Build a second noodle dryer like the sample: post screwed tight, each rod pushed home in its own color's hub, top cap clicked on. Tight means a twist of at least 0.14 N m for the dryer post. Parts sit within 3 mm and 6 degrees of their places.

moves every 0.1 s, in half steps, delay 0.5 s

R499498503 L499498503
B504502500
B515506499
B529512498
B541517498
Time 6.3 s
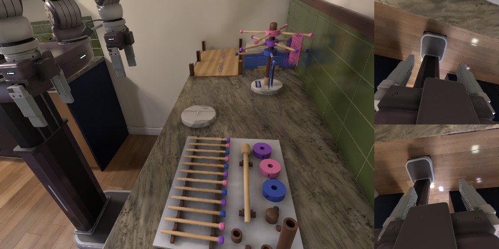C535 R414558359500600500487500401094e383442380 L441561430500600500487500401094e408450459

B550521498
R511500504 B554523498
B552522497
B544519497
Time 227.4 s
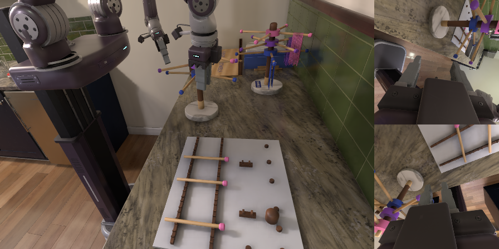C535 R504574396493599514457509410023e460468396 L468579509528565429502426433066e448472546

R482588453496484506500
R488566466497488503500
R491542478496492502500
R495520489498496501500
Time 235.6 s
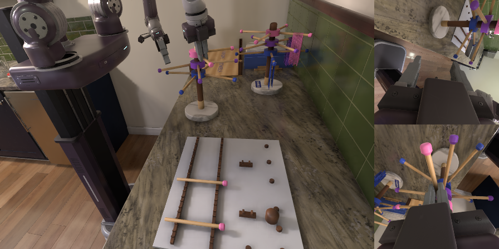C535 R510561439507597524410516460008e454462415 L468579509528565429502426433066e448472546

R502500506504484498500
R499498503
R497498499503498501500
hold
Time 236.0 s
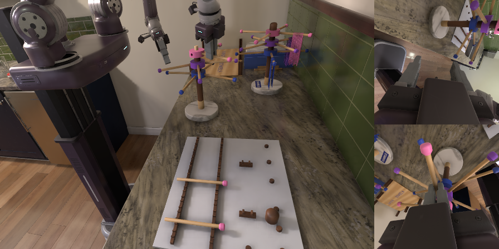C535 R516561443500595531433523429008e460468415 L468579509528565429502426433066e448472546

hold
R497498499
R496498500
hold
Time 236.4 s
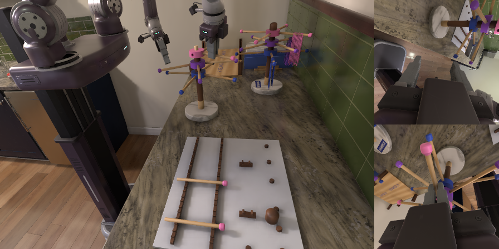C535 R517561444498594533439525425008e461469415 L467579509528565429502426433066e448472546

R496498500500500500515
hold
hold
hold
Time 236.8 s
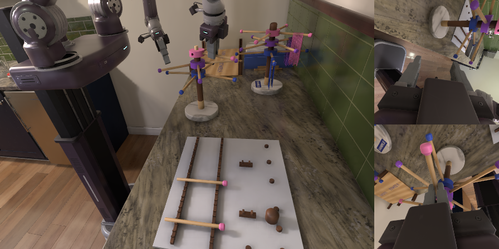C535 R517561444497594533439525425008e461469415 L468579509528565429502426433066e448472546

R498496496
R498484496
R497468493
R491458473497498499500
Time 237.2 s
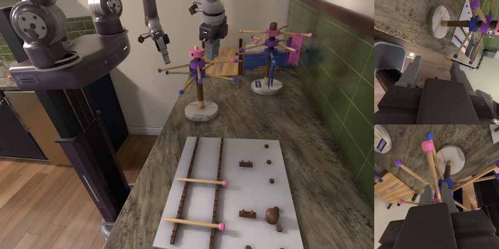C535 R517561444497594533439524425023e461469415 L467579509528565429502426433066e448472546

R482460449495494498500
R476476419492492497500
R472498394488490497500
R471518386488488497500
R472534388488488497500
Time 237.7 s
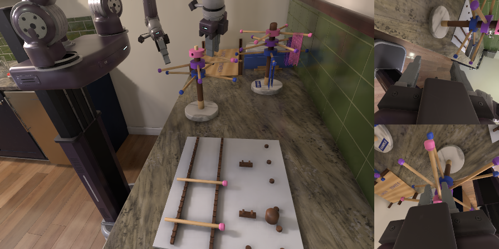C535 R516556442498595532439524424023e459466414 L468579509528565429502426433066e448472546

R471548393486486497500
R472560399487486499500
R473572401487484501500
R472580403487484501500
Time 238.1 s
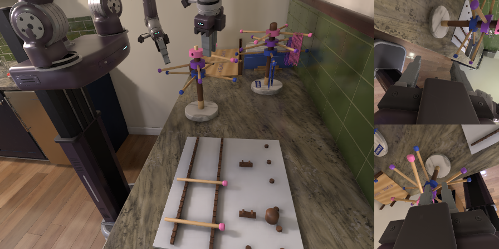C535 R511555423498597526445521419023e455461406 L467579509528565429502426433066e448472546

R472584405488486503500
R472584405489486505500
R471584406490486507500
R472584405492486506500
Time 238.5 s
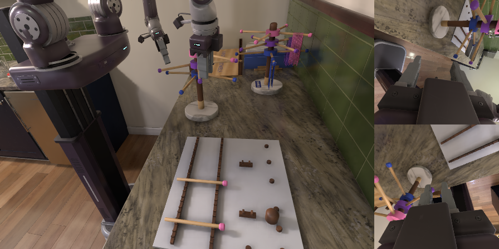C535 R506567401497598518454514412023e456465398 L467579509528565429502426433066e448472546

R471584408492484506500
R472582410492484508500
R473580412495486509500
R475574417497488508500
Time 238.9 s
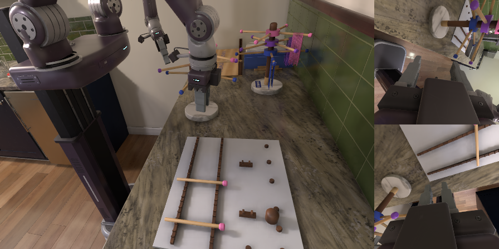C535 R501585382492599511464507407023e461476388 L468579509528565429502426433066e448472546

R480558437496490506500
R485538459497492503500
R491518480
hold
